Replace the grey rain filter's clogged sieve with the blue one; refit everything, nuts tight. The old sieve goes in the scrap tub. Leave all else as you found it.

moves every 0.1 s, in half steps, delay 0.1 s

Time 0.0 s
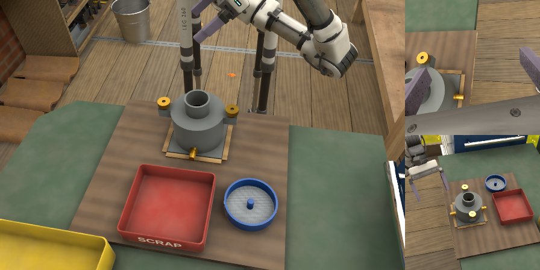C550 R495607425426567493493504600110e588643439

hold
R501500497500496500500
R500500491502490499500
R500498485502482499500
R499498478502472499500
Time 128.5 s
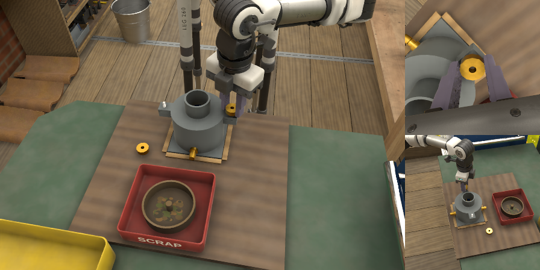C550 R515635384500600500576500435031e586599434

R498498501500394500500
R500498500500388500500e499458518
R501500502501390502500
R500500500500390500500
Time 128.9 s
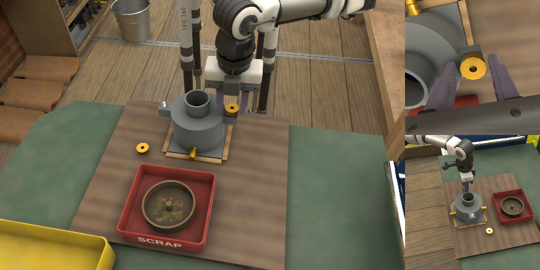C550 R515635384500600500600500495038e586593437

R500500500500390500500
R500500500500390500500e498476510
R500500500501390502500e501490506
R500500500501390502500e500502500
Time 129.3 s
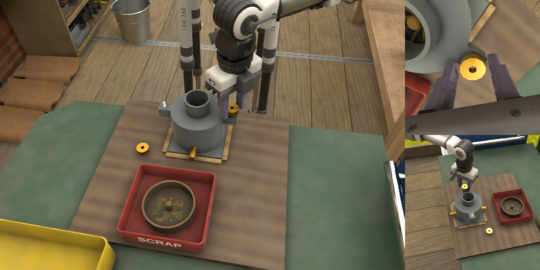C550 R515635384500600500572500569038e585586440

R502500499500388500500e500500500
R500498500500388500500e501504497
R500500500500390500500e500500500
R500500500500390500500e496492502
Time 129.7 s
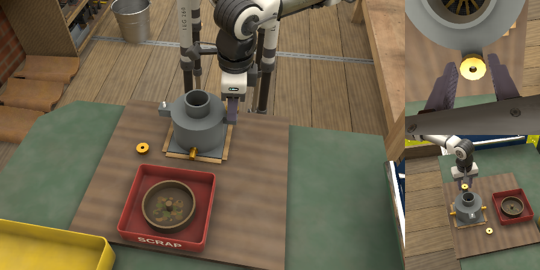C550 R515635384500600500499500600038e585586440

R500500500500390500500e501498502
R500500500500390500500e501498502
R500500500500390500500e502504499
R500500500500390500500e500500500
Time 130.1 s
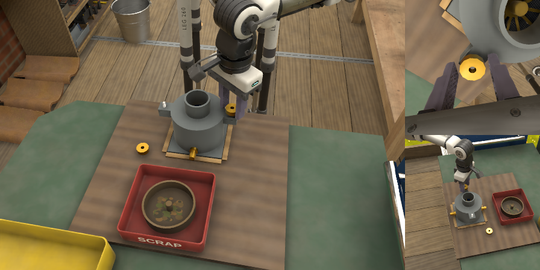C550 R515635384500600500434500575038e585585440

R500500500500390500500e502504499
R500500500500388500500e501498502
R500500500501388502500e500502500
R500500500500390500500e501498502
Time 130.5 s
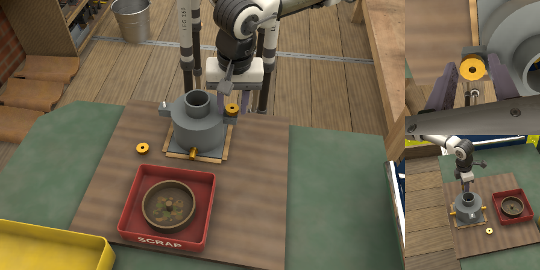C550 R515635384500600500400500494038e585586440

R500500500500390500500e501506497
R500500500500390500500e500500500
R500500500501390502500e499504498
R500500500500390500500
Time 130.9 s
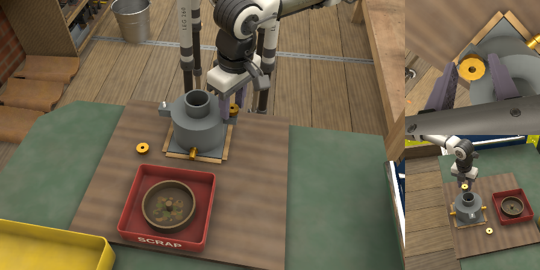C550 R515635384500600500436500423038e585586440

R500500500500390500500e497490503
R500500500500394500480e500498500
R500502500501418502500
R500500500503448501500
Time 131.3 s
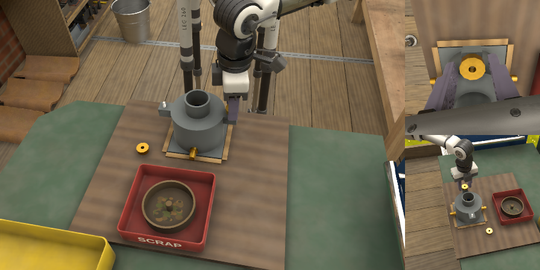C550 R515635384500600499511499401038e585585440

R501498502502476499500
R500498500500492500500
hold
hold
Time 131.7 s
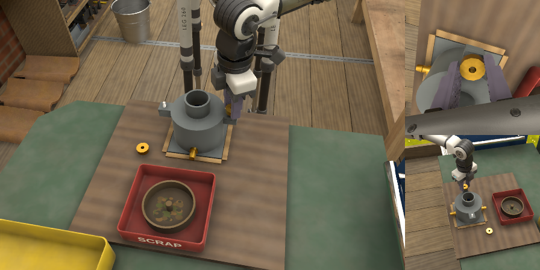C550 R515635384500600500534500406029e584582441

hold
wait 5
R500498500500546500500
R500498500500590500500e506538484
R500498500500608500500
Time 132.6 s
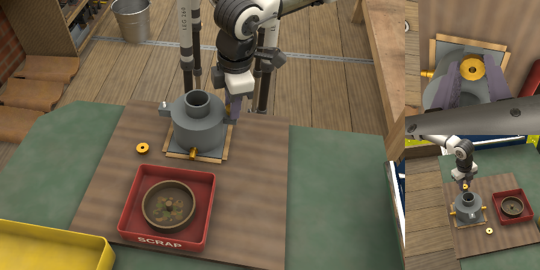C550 R515635384500600500513500401029e585584441

R500498500500610500500
R500498500498610501500
R500498500498610501500
R500498500500610500500e500508496
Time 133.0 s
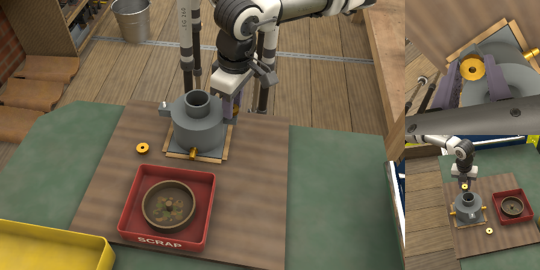C550 R515635384500600500446500416029e586592437

R500498500498610501500
R500498500498610501500e499492503
R500498500500610500500
R500498500500610500500e501496502
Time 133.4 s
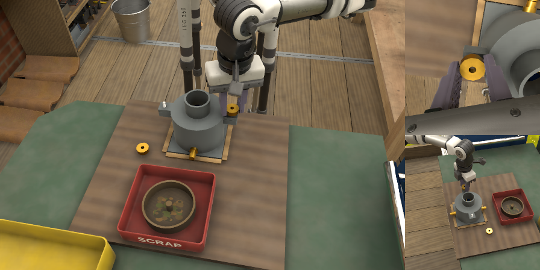C550 R515635384500600500402500481029e586594436

R500498500500610500500e501498502
R500498500498610501500e500502500
R500498500500610500500e501498502
R500498500500610500500
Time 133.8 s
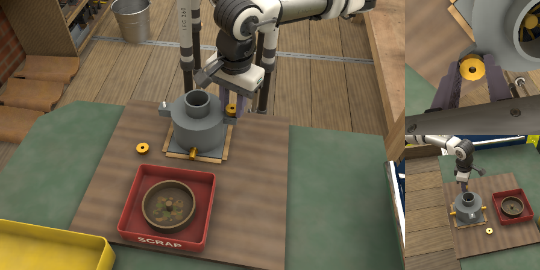C550 R515635384500600500425500566029e586594436

R500498500498610501500e500502500
R500498500500610500500e501498502
R498498501500610500500e499500498
R500498500498610501500e501496502
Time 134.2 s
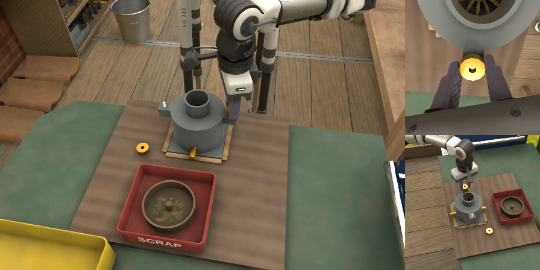C550 R515635384500600500496500600029e586595436

R498498501498610501500
R500498500498610501500e499494503
R500498500500612500500
R500498500500610500500e501498502
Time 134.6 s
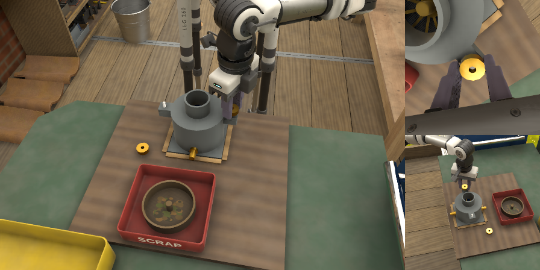C550 R515635384500600500569500572029e586595436

R498498501498610501500e499494503
R498498501498610501500e501498502
R500498500500610500500e501496502
R500498500500610500500
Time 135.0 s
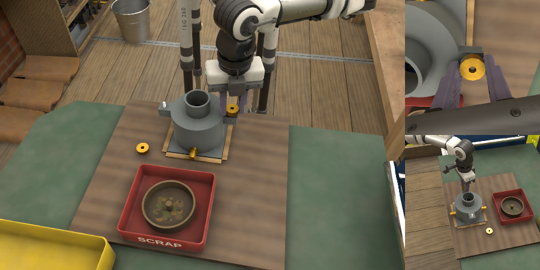C550 R515635384500600500600500499029e586595436

R500498500500606500510
R498498501500582500500e498520490
R498498501500544500500
R498498501500480500500
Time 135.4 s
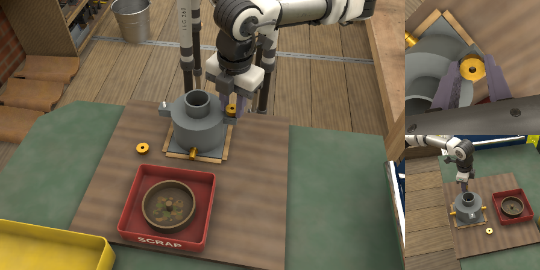C550 R515635384500600500578500438029e586598435

R500498500500422500500
R502500499500394500500
R500500500500390500500
R500500500500390500500e497458517
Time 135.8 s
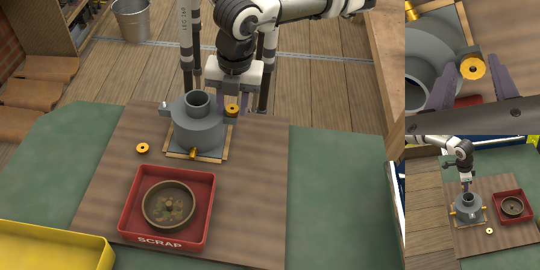C550 R515635384500600500599500488039e586594436

R501500502501390502500
R502500499501390502500
R500500500500390500500e498488505
R500500500500388500500e500500500
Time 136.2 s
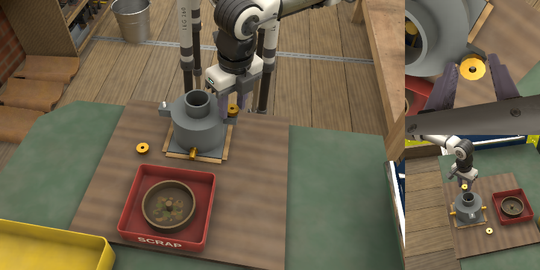C550 R515635384500600500577500564039e585586440

R500500500500388500500e501506497
R500500500500390500500e500500500
R500500500500390500500e501506497
R500500500501390502500
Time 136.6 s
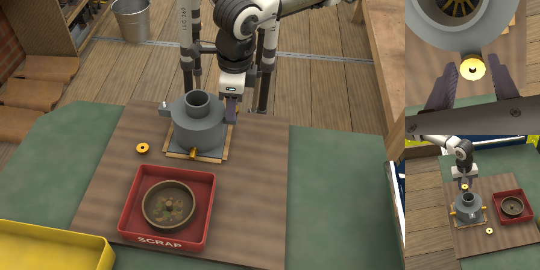C550 R515635384500600500507500600039e585586440

R500500500501390502500e501498502
R500500500500390500500e499494503
R500500500500390500500e501506497
R500500500500390500500e500500500
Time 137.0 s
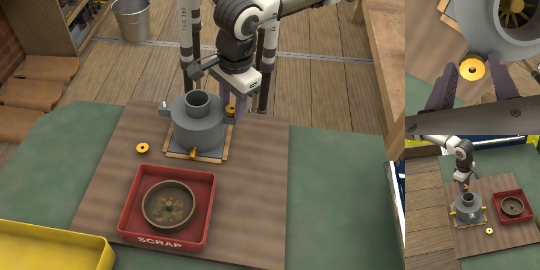C550 R515635384500600500432500574039e585585440

R500500500500390500500e501506497
R500500500500388500500e498496501
R500500500500388500500e499502498
R500500500500390500500e501498502
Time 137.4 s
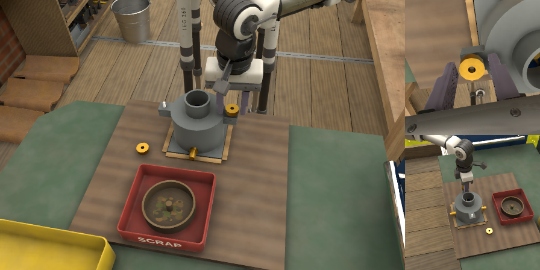C550 R515635384500600500400500501039e585586440

R500500500501390502500e501508497
R500500500501390502500e501498502
R500500500500390500500e500498500
R500500500502390499500e498494501
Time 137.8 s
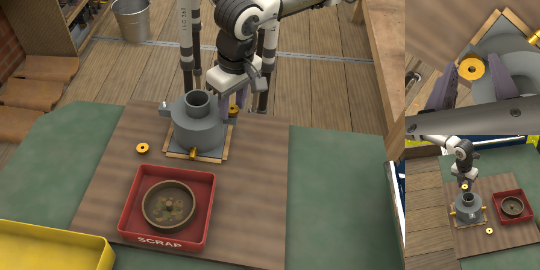C550 R515635384499600500430499428039e585586440

R500500500502390499500e499502498
R500500500500388500500e500500500
R500500500500394500479
R502500499500420500500
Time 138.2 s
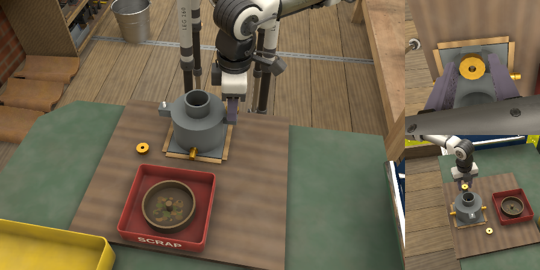C550 R515635384500600500504500400039e585586440

R500498500500448500500
R500500500500474500500
R500500500
hold
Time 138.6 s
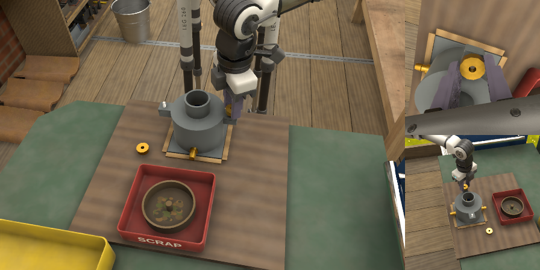C550 R515635384500600500537500407029e584581442

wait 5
R500502500
hold
hold
R500502500500546500500
R500502500500590500500e511542484
R500502500500608500500
